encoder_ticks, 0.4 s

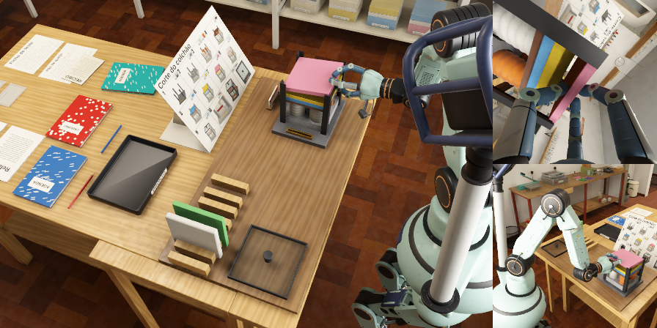R joints 44 20 139 -57 -76 15, 453 -183 216, 97 18 -17, 17 5 98, 17, tips 0 -20 146, 12 8 145, -13 8 145. Torso joints 276. Base. Camera -40 807 1257, 40 -44 -80, -79 -61 -6
2551,2277,3625,1401,1187,2222,17,0,-20,146,12,8,145,-13,8,145,276,0,0,2048

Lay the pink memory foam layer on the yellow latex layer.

2550,2296,3627,1408,1171,2204,2,0,-13,143,11,3,143,-15,5,145,276,0,0,2048
